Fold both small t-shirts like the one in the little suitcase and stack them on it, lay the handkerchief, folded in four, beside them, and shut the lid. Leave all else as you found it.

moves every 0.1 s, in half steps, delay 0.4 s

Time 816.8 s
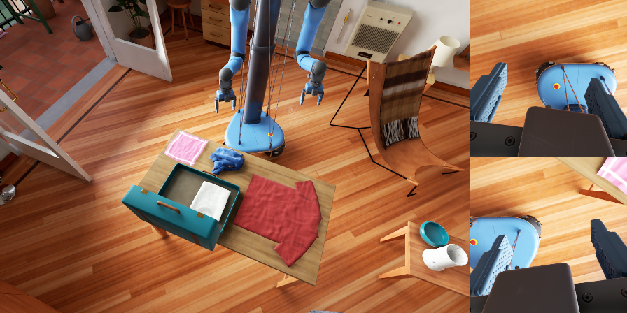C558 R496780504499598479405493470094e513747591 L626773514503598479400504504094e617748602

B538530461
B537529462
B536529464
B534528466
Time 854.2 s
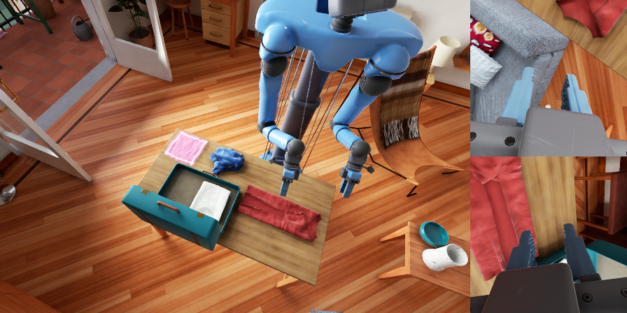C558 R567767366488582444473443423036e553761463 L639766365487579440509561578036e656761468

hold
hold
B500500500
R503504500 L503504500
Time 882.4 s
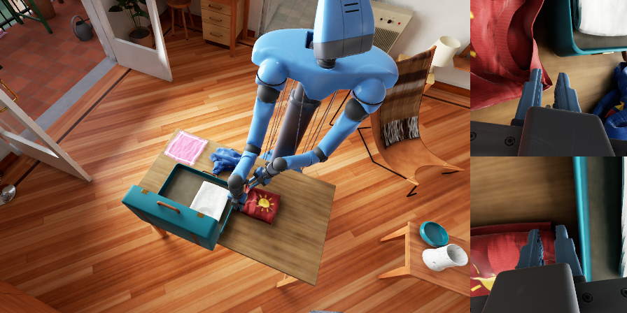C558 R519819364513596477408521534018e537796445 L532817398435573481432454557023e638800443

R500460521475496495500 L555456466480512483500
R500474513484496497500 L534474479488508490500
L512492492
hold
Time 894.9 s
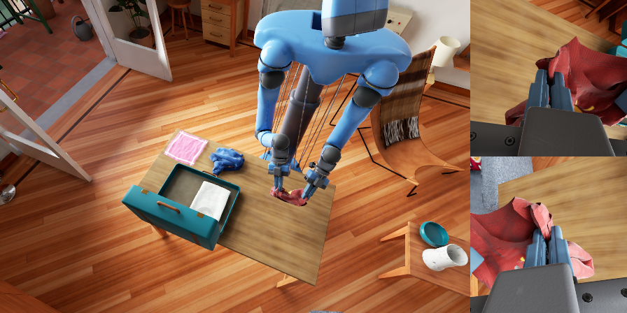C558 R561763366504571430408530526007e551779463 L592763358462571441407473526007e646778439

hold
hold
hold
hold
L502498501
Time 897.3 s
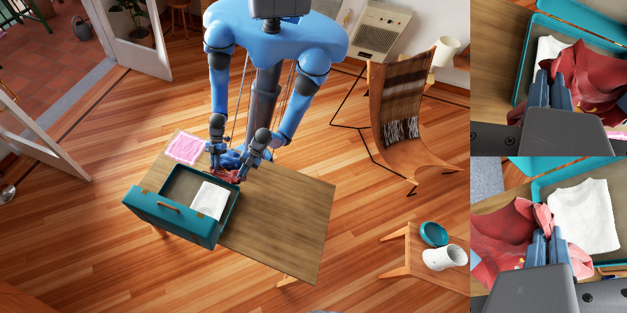C558 R483763395497571429411530534007e486778492 L513763383457572445410473534007e577778456

R505500497
hold
hold
hold
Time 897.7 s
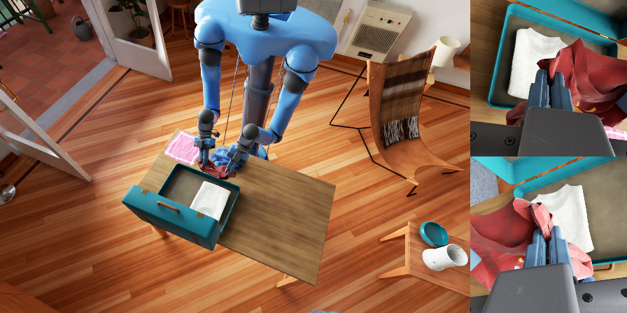C558 R471763401495571429412530536007e476778498 L501763388456572446411473536007e566778459

hold
hold
hold
hold
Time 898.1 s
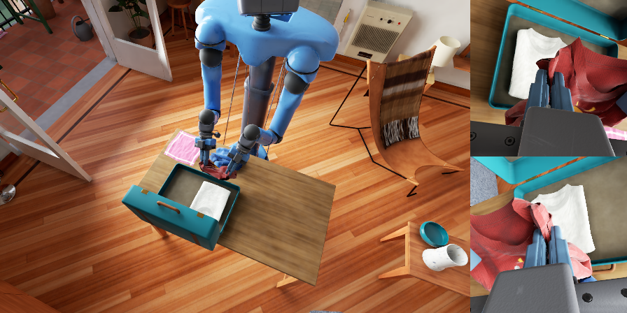C558 R472763400495571429412529536007e477778498 L502763387456571446411472536007e567778459

hold
hold
R498500499 L498500499
R495508488 L495508488
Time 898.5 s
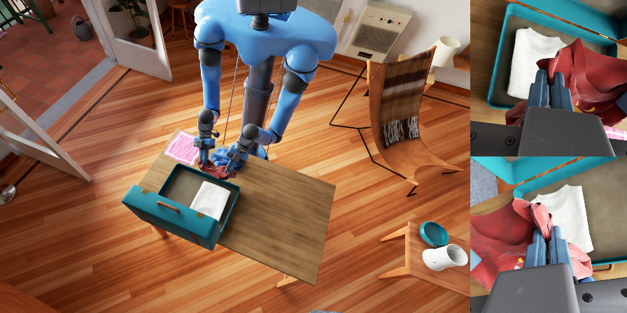C558 R471763400495571429412530536007e476778498 L501763388456572446411473536007e566778459

R491516474 L491516474
R489518467 L489520467
R487518468 L489520467
R489520473 L489520473
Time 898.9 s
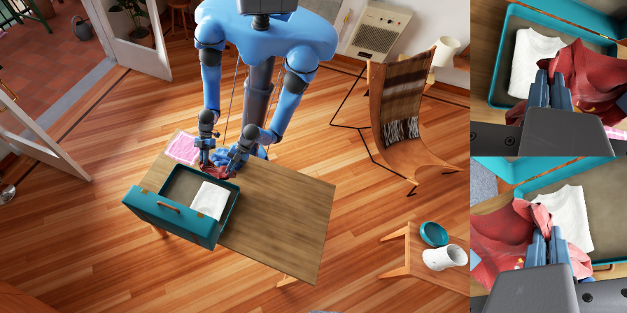C558 R471763400495571429412530536007e476778498 L501763388456572446411473536007e566778459

R491524477502500501500 L491522477
R493528481 L493528481
R494532485503500500500 L494534485
R496536489 L496538489503500500500
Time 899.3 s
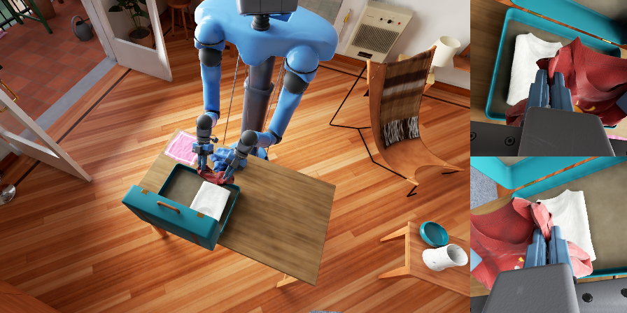C558 R469767393495571430412530536007e476778495 L499767381456572446411472536007e565778457

R496538489501498498500 L498538490
R496540492501498498500 L496538492
R497538495503500500500 L496538492
R497524497 L498524496500502500500
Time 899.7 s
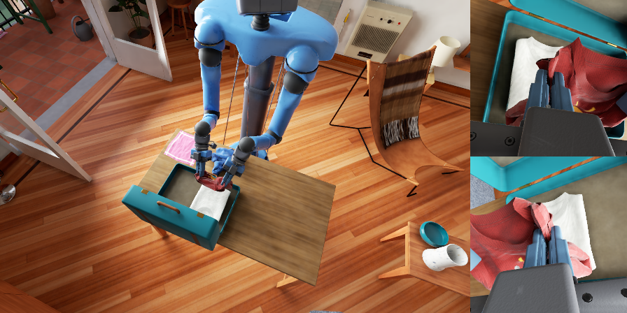C558 R467774389495572431412529537007e476778494 L497774376456572446411473536007e566778457

hold
hold
hold
hold
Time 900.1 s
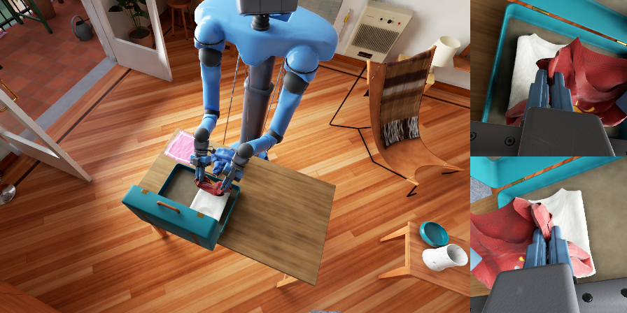C558 R466783387496573432412529537007e476778496 L496783374456572447411472536007e568778459

hold
R500498500 L500498500
hold
L499498502
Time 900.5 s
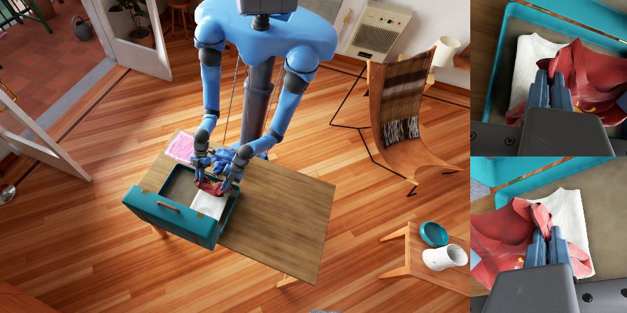C558 R466784386496573432412529537007e476778497 L496784374455572447411472537007e568778459

hold
L500498500
hold
R500502500500498500500 L501502498
R498516496507498501500 L500516494501500496500
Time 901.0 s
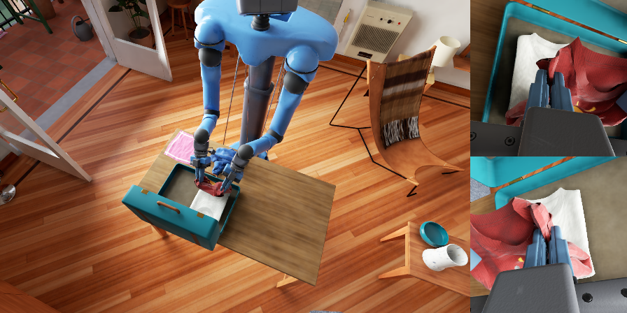C558 R466783386496573432412529537007e476778496 L496783374455572447411472537007e568778459

R495532490513496503500 L498532490502500494500
R493534484516496500500 L494534485504500495500
R491530477514496496500 L492530478507502498500
R489526473515496494500 L491526474507502498500
R489524473515496494500 L489522473505502497500
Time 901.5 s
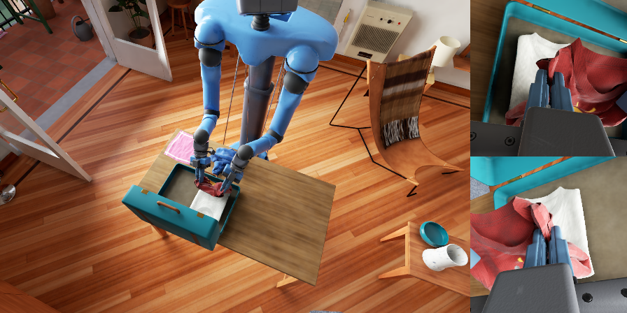C558 R466785386496575434411528537007e475778496 L496785374456573448411473537007e567778459

R489524473515496494500 L488522471505502497500
R489526473515496494500 L489524473507502498500
R489528473515496494500 L489528475508502496500
R488530474515494494500 L489532475508502496500
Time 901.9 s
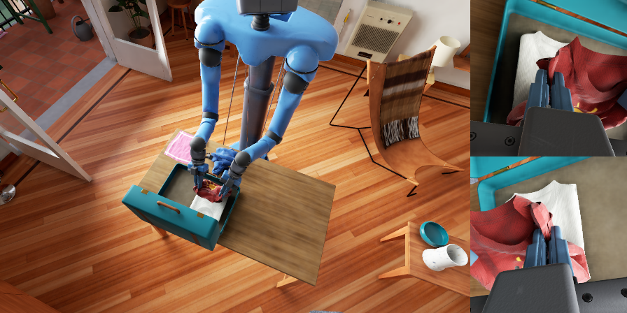C558 R464792381500582443411526537007e474776487 L494792369458576451411474537007e565777455

R488534474516494493500 L489534475507502498500
R489536475516496493500 L489534475505502497500
R491536477515496494500 L491534477505502497500
R492534478515496494500 L492534478507502498500
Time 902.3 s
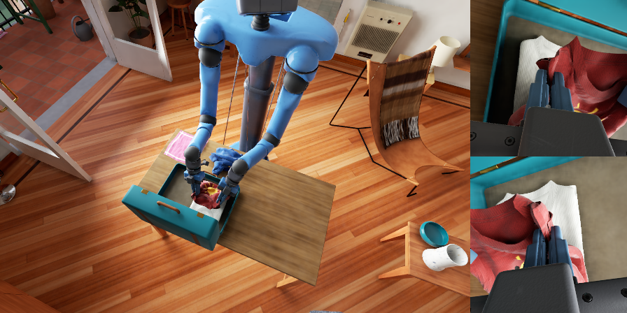C558 R462798375506588453411525537007e471773477 L491798363459580456411474537007e561776449

R494534482514496493500 L493534481507500498500
R494534485512496495500 L494532485504500498500
R493534486514496496500 L495532488504502498500
R495532488514496496500 L496532489505502497500
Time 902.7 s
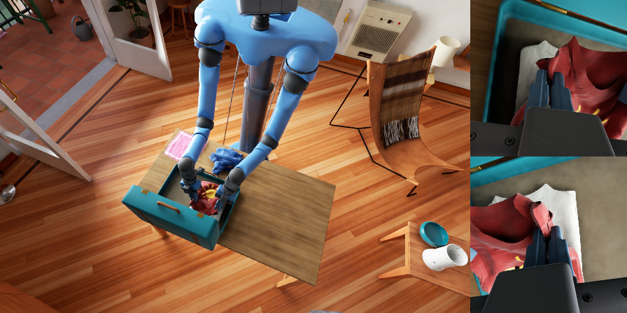C558 R459807369512593465411526537007e468768467 L489806357460583461411474537007e558774444

R495532488512496495500 L496532489505502497500
R496532489511496496500 L495532490504502498500
R498520493507498498500 L495518493503500500500
hold
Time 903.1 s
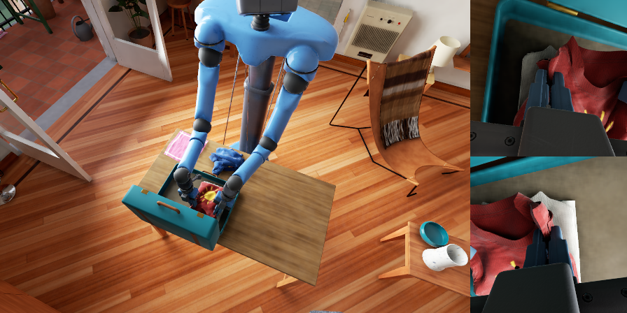C558 R458815365517595475411526537007e465762458 L487814354461585465411474537007e556772439

L502502501
hold
hold
R500502500
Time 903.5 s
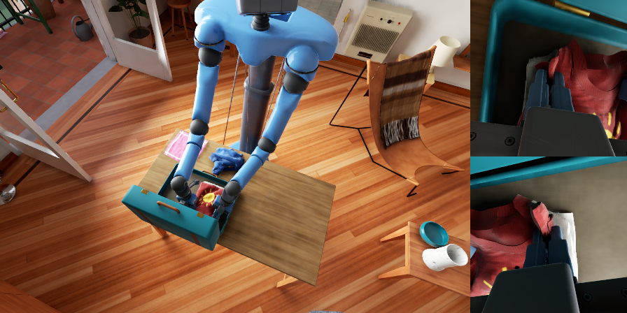C558 R457821363521596484410526536007e463755450 L486820351462587468411474537007e554770436

hold
hold
hold
hold
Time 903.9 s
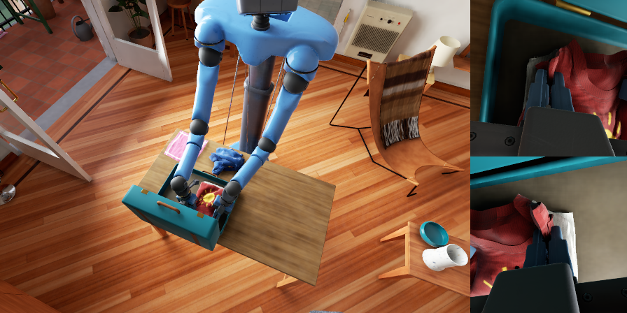C558 R457821363521596484411526536007e463755450 L487820352462587468411474537007e554770436

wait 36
R502502507 L502500504
R504502511 L505500510
R504502514 L505500512
R506500515 L505502512
hold
